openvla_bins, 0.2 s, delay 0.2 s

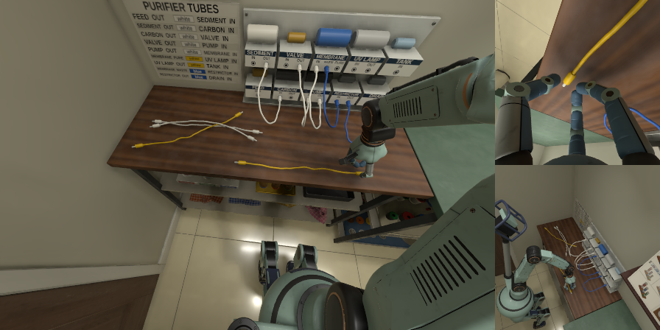R 401 0 601, 31 49 81, 6 -86 50, 18, tips 0 -37 147, 7 2 145, -6 2 145. Base. Head 6 60. Camera 565, 0 -50 -87

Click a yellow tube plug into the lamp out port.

132 135 140 128 130 132 27 128 128 126 128 128 123 128 128 123 128 128 128 128 128
